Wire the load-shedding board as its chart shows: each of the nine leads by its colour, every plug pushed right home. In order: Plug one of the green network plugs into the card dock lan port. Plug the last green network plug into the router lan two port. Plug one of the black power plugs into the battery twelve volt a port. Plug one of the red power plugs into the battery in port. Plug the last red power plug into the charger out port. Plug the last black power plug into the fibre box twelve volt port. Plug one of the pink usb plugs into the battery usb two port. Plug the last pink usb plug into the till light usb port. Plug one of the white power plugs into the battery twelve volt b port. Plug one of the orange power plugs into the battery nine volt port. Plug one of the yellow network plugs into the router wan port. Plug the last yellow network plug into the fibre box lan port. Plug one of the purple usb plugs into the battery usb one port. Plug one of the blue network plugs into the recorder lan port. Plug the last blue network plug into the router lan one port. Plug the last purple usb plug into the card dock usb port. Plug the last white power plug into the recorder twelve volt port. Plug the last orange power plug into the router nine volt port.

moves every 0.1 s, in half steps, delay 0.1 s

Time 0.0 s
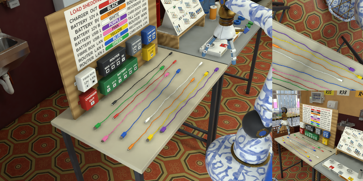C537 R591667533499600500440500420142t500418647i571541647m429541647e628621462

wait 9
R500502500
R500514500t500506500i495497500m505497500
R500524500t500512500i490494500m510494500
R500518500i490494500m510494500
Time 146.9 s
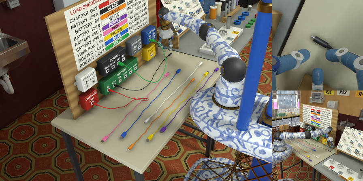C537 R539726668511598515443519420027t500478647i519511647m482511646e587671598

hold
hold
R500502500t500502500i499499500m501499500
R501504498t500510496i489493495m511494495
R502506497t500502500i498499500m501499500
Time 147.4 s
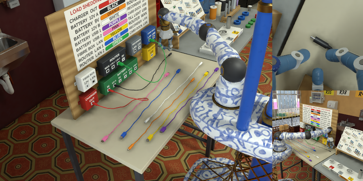C537 R539727668511598515443519420027t500479647i519511647m482511646e587672598

R504508498t500506498i493496497m507496497
R504510498500498500500t500515493i482490489m517490490
R504510498t500502499i498498499m502499499
R504510498t500508496i490494495m509494495
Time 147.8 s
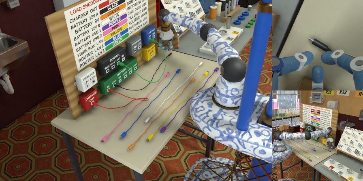C537 R539729667511598515444519420007t500487644i510506643m490506643e589672599

R501508498t500491505i510506506m491506506
R501508498t500492504
R504508498499498502500
R504510498
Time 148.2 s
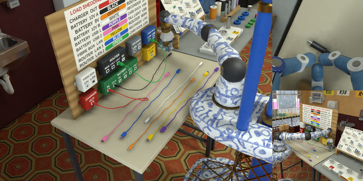C537 R540731667511598515444519419011t500486646i511506645m489506645e590673599

R504510498500498500500t500499500
R504508498
R504508498
R501510498
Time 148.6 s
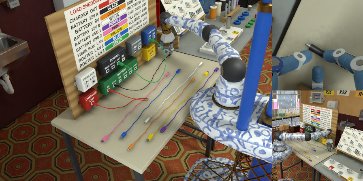C537 R541733667510598515445518419020t500482647i516509647m485509647e592674599

R501510498
R500508500
R500508500
R498506499
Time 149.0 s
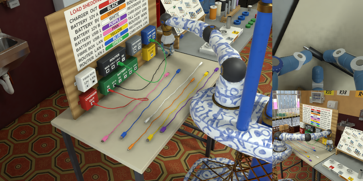C537 R541735667510598515445518419020t500482647i516509647m485509647e592675599

R500504500
R500504500
R499506502
R499504502
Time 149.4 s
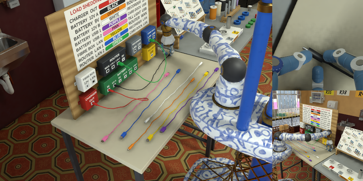C537 R541736667510598515445518419020t500482647i516509647m485509647e592676599

R500500500
hold
hold
hold
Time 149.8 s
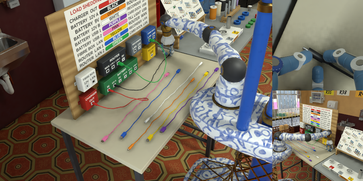C537 R541737667510598515445518419020t500482646i516509647m485509647e592676599

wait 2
R502498501
R505498504
R504500505
R502504504
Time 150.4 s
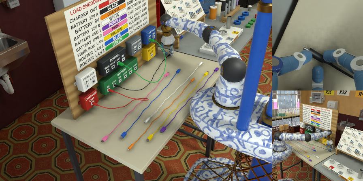C537 R541736667510598515445518419020t500482646i516509647m485509647e592676599

R502506501
R500506500
R502508501
R500508503
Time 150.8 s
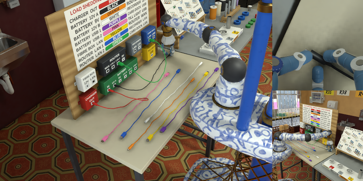C537 R542737668510598515445518419020t500482646i516509647m485509647e592677599

R502508504t500499501
hold
R503508502t500498502
Rt500497502
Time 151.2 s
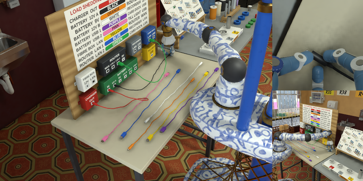C537 R542737668510598515445519419019t500484645i516509647m485509647e591677599

R500508503t500496502
Rt500496502
R500508500
hold
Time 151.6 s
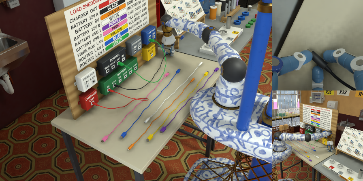C537 R542738669510598516445519419020t500482646i516509647m485509647e591677599

hold
hold
hold
Rt500499501i496498500m504498500
R502506501t500499500m504497500
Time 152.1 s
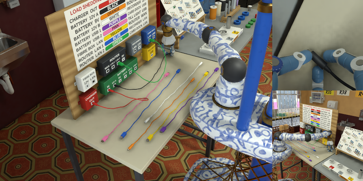C537 R542738669510598516445519419020t500482647i516509647m485509647e591677599

R502506501500500500500t500499500i495497500m505497500
R502506501502500497500t500499500i497498500m505497500
R500506500508500493500i500500499m505497500
R498504499512500491500t500502499i495497497m504498497
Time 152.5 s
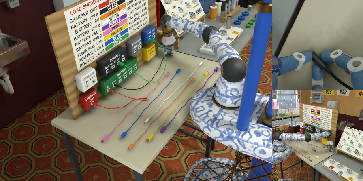C537 R542738669512598517445521419014t500482646i513507648m489506648e592677599

R498502499512500491500t500504498i491495495m507496495
R501500498510500493500t500505498
R500494497t500505498i490495495m507496495
R500486500503500500500t500505498m509497495
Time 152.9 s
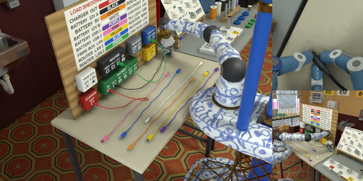C537 R542738669518595526447531421011t500484645i512506646m490504646e593676600

R500480500t500505499i489495495m510497495
R500476500i489495494
R500482500m510498495
Rt500504498
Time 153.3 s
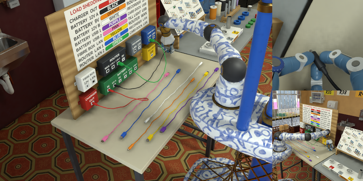C537 R542733669517595526447532421009t500486645i512506646m490504645e594673599

Rm511498495
hold
hold
Ri489496494m511498495
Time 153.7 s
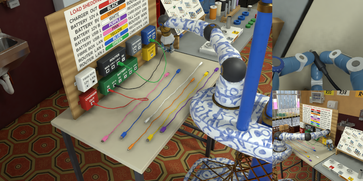C537 R542733669518595526447532421009t500486645i512506646m490504646e594673599

hold
hold
Ri488495494m511498495
hold
Rm511499495
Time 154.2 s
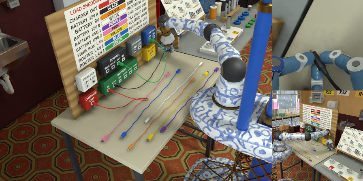C537 R542733669518595526447532421009t500486645i511506646m490504646e594673599

hold
hold
hold
Ri488496494
hold
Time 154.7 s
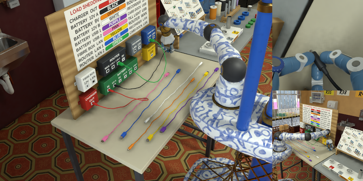C537 R542733669517595526447532421009t500486645i512506646m490505646e594673599

Ri487495493m512498494
R509494492t500509495i480491488m519495489
R520486480t500513493i476488484m524492485
R539474459497498500500i476488483
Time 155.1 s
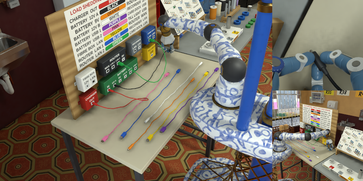C537 R543733668518595526447532421009t500487644i511506646m490505646e595673600

R553462437496498502500i475488483m524492485e596478493
R559458419495496504500t500510495e603476488
R556458407493494502500i475489483e599474480
R542464396493494502500e583478478
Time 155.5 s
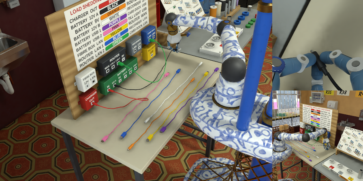C537 R553726655516595526448530420007t500489643i511506646m491504645e614668598

R528470391494494501500m524493485e568480477
R515476388496492499500e550484481
R503482384496490499500e531488486
R489486383496490499500t500509495i474489482m524493484e514472488
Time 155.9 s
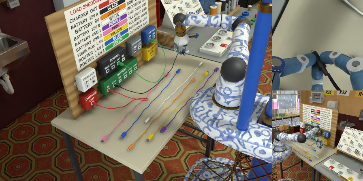C537 R560720632513596525453528417007t500489643i511506646m491504645e630663593

R482490383496490499500e500450487
R473494381496488499500e484458495
R466496383497488498500e465476506
R459498386498486499500e446482511
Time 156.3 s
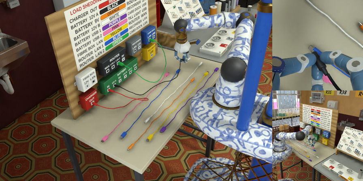C537 R556718606511596525460528413007t500489643i511506646m491505645e631655591

R454498386498486499500e431482515
R450500388500486497500e412482516
R444502389501484498500e397480512
R440502391501484498500t500508496m525494484e381480504
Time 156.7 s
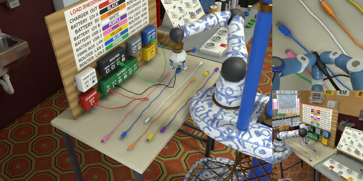C537 R546718581510596528470530409007t500489643i511506646m491505645e616651594

R439502393502484497500e370480496
R436504396504482498500e363480481
R433502396506482499500i474490482e362486470
R431502399506482499500m525494483e369462445
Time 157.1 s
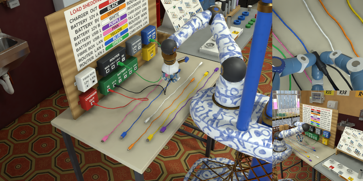C537 R533718558508594533482534408007t500489643i511506646m491505645e588646592

R429502405506480499500t500507496
R429498408506480499500
R426498413507478500500e392500427
R422498415510476500500t500507497e398508422
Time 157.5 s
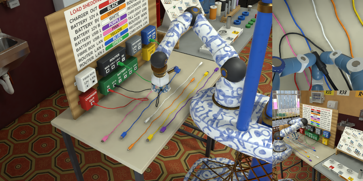C537 R517718538504592539495539408007t500488643i511506646m492505645e560639578

R419496415512476501500e413490406
R415494420513472503500e428480400
R412490425514470505500e438494407
R409486435515468507500e448508417
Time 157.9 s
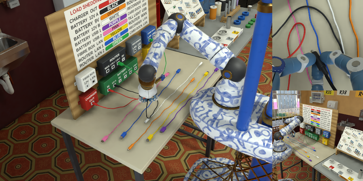C537 R499717519496588548512548413007t500488644i511506646m492505645e540638558

R406482445517466508500m526495483e456512423
R402478457520462510500i473490482e467508434
R396472471521456511500t500506497e479504446
R396466491522454514500m525495484e493496467
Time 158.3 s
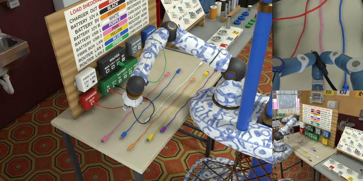C537 R478713507479580556531559426007t500488644i511506646m492505645e529640540

R396460511524452518500e503488490
R402456533523452520500e513484515
R410456549521454519500
R422460556518460516500
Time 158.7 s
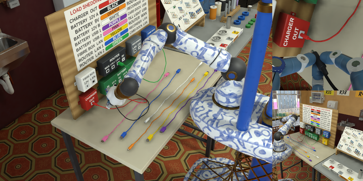C537 R455705508452567557545574450007t500488644i511506646m492505645e529639537

R434468553512468514500
R453480542507480510500i473491481
R474490528
R489496511
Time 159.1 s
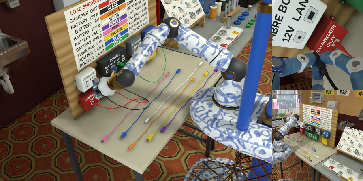C537 R440698518435557550548582469007t500488644i511506646m492505645e533636544

R498498506502498501500t501505497
hold
hold
R496500502502500504500t501505498
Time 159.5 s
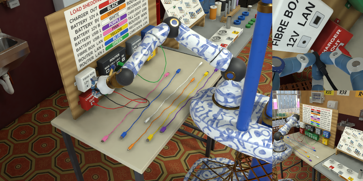C537 R439697520434556550548583470007t500488644i511506646m492505645e534636545

R491500506505500506500t501505498
R486500509510498507500t501505498m526495483
R481500511511498509500
R484498511508498506500
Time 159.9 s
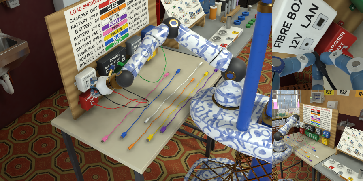C537 R437697521431551551545586474007t500488644i511506646m492505645e533637544

R488498509505500504500
R491498508i473491481
R491500506
R494500505t501514493i483486488m515486488
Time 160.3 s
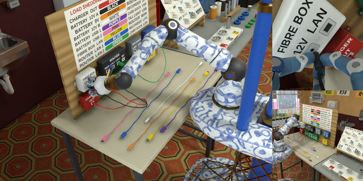C537 R434697523430547553542588478005t500485645i505508643m497507643e532638543

R496500505t501509496i489489493m509490493
Rt501510495i487488491m511489492
R496500505t501512494i485487489m515490489
Rt501514493i482486487m517489487
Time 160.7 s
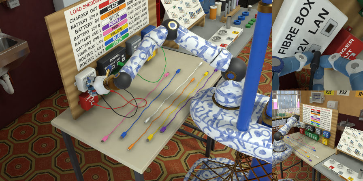C537 R433697523430547553542588478004t500485645i506507644m495503643e532638543

Rt500517491
hold
Rm518490487
Rt500516491
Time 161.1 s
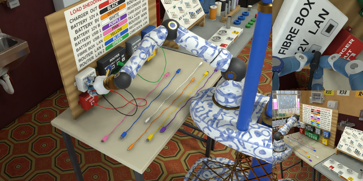C537 R433697523430547553542588478004t500485645i505507644m495502643e532638543

hold
hold
hold
R500502503
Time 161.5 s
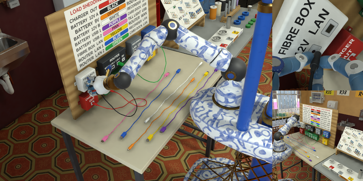C537 R433697523430547553542588478003t500485645i505507644m495502643e532638543

R503502500503498502500
R507502498505498504500
R509502494510498510500t500513493i486488489m515492490
R509504494517494518500t500510495i490490492m512494493e492508497
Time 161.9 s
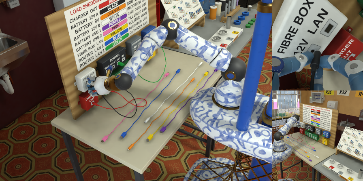C537 R434697523429545553541589480003t500485645i505507644m495502643e532638543

R509506494520492523500
R508508496523492525500t500512494i488489491m513493491
R506508495525492527500t500514493i486488489m515492489
R507508498525492527500t500513494i488489491m513493491
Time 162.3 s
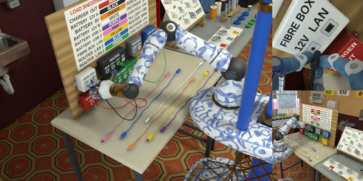C537 R435698522420525554527596495004t500485645i505507644m495502644e530640541

R507508498525492527500t500514493i485488489m515492490
R507508498525492524500t500516492i483487487m517491488
R505506496520494520500t500517491i482486486m518490487
R504504498513496515500
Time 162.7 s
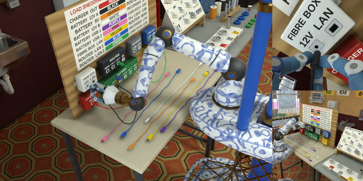C537 R437698521414499551508599515003t500485645i505507644m495502644e526645538

R502502501508498509500t500514493i486488489m515492490
R502500501t500511495i489490492m512495493
hold
Rm512494492
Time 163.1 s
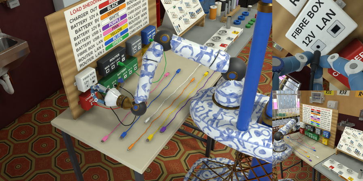C537 R437699521413489549500598521003t500485646i505507644m495502644e525648537

Rt500512494
R496498502498496499500
R491498506496492495500
R490496507495492494500
